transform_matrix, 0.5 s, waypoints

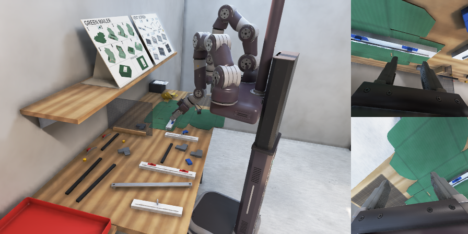R 294 -200 149, 0 0 -100, 19 98 0, 94. L 387 83 66, 63 20 -75, -32 95 -2, 54. Base. Camera -257 1183 681, 45 -78 -44, -86 -51 4
right matrix: -0.982 0.191 0.000 0.294 0.191 0.982 0.000 -0.200 0.000 0.000 -1.000 0.149; gripper: 0.094
left matrix: -0.706 -0.325 0.629 0.387 -0.257 0.946 0.200 0.083 -0.660 -0.020 -0.751 0.066; gripper: 0.054
base: 0.000 0.000 0.000

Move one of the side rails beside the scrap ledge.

right matrix: -0.983 0.185 -0.004 0.295 0.185 0.983 -0.004 -0.200 0.004 -0.005 -1.000 0.149
left matrix: -0.482 -0.727 0.489 0.353 -0.725 0.644 0.243 0.129 -0.492 -0.238 -0.838 0.073
